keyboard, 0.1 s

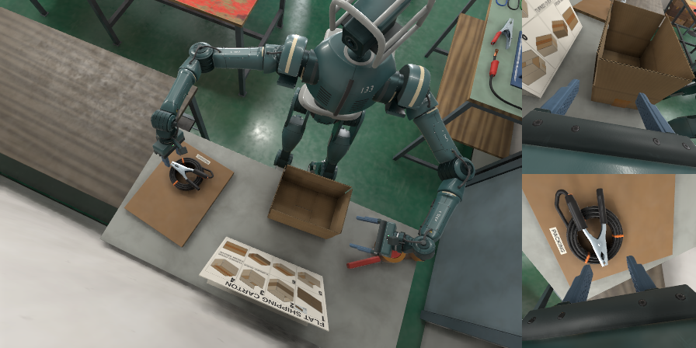R -308 990 388, -10 97 -23, -51 -25 -82, 56. L 376 985 109, -79 53 29, 34 -1 94, 92. Base. Camera 1162, 3 95 31, 100 -3 0

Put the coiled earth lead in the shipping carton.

R> d2 f8 s2 i1 l2
